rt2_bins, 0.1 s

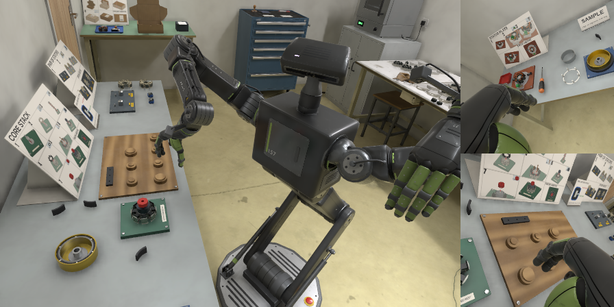R 381 -231 181, 1 0 -100, 23 -97 0, 73, tips 15 3 124, 24 91 125, 6 91 125, -10 40 66, -22 40 59. L 280 404 438, 0 0 -100, -100 0 0, 96, tips 15 12 123, 21 -106 124, 4 -106 125, -13 -107 122, -28 -104 102. Base. Camera 804 495 774, -57 -60 -56, -76 65 7

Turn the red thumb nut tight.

0 128 128 128 128 128 128 61 128 128 128 128 128 128 128 128 128 128 128 128 128 128 128 128 128 128 128 128 128 0 128 128 128 128 128 128 128 128 128 128 128 128 128 128 128 128 128 128
